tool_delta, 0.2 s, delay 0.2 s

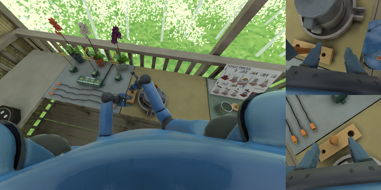R -86 685 440, -45 83 33, 59 0 81, 72. L -101 708 308, 52 82 25, -12 36 -93, 58. Base. Camera 1615, 0 89 46, 100 0 0

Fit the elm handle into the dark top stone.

R491501530499500498478 L500500500 B500500500
